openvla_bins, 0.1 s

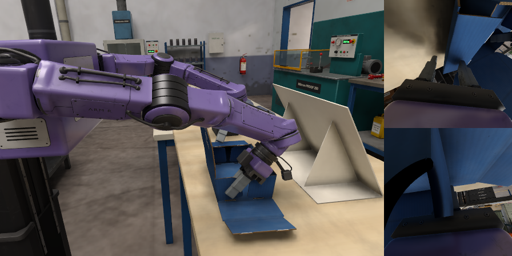R 107 174 676, -63 76 16, 12 30 -94, 6. L 104 49 924, -36 88 -30, 4 -30 -95, 52. Base. Camera 413, -4 -95 -31

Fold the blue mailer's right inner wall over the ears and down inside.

128 128 128 128 128 128 11 128 127 122 140 127 128 142 128 128 128
